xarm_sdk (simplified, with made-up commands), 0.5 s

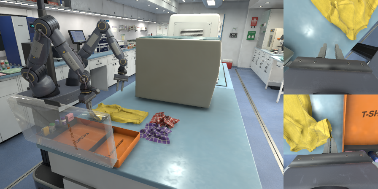R 384 -114 93, 0 10 -99, 0 -99 -10, 2. L 397 257 118, 0 -32 -95, -77 -61 20, 27. Base. Camera 1073 -946 579, -35 87 -34, 93 38 2
right.set_servo_cartesian([384.4, -114.1, 93.2, -174.2, 0.1, -0.1])
right.set_gripper_position(13)
left.set_servo_cartesian([396.7, 256.6, 118.3, 167.9, -14.0, -48.7])
left.set_gripper_position(212)
base.move(0.0, 0.0, 0.0)

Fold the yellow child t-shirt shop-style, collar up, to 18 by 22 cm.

right.set_servo_cartesian([383.7, -123.0, 82.6, -173.9, 0.0, -0.1])
right.set_gripper_position(16)
left.set_servo_cartesian([396.6, 256.7, 118.3, 167.8, -14.1, -48.7])
base.move(0.1, 0.0, 0.0)
